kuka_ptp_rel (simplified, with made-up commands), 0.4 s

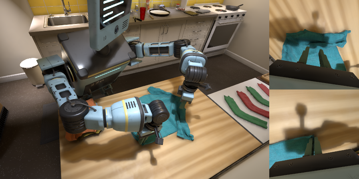R joints 132 8 -97 72 -85 102 -105, 568 -62 29, -7 -27 -96, -19 -94 27, 4. L joints 142 36 -97 86 103 -98 83, 571 218 110, -5 6 -100, 55 -83 -7, 33. Torso joints 271. Base. Camera 765 -300 648, -55 49 -68, 63 77 4

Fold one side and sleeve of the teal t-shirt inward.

R: PTP_REL {A1 -0.24, A2 -4.36, A3 0.26, A4 -4.01, A5 -0.55, A6 -0.15, A7 -2.28}
R: GRIP(6.4)
SET_base({forward 0.0, left 0.0, turn_left -2.85})
